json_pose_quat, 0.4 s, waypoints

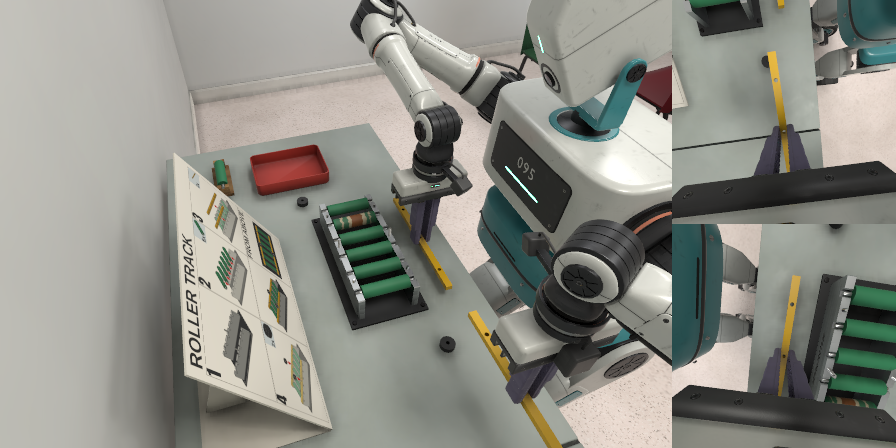R 277 -84 838, 0 -1 -100, 100 4 0, 12. L 294 293 921, -1 0 -100, -100 -4 1, 12. Base. Camera 588 496 1495, -16 -70 -70, -97 25 -3
{"right": {"position": [0.277, -0.084, 0.838], "rotation": [0.003, 0.694, 0.720, -0.002], "gripper": 0.012}, "left": {"position": [0.294, 0.293, 0.921], "rotation": [0.002, 0.721, -0.693, -0.002], "gripper": 0.012}, "base": [0.000, 0.000, 0.000]}

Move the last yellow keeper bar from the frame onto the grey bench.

{"right": {"position": [0.277, -0.083, 0.816], "rotation": [0.003, 0.693, 0.721, -0.001], "gripper": 0.027}, "left": {"position": [0.294, 0.293, 0.922], "gripper": 0.000}}
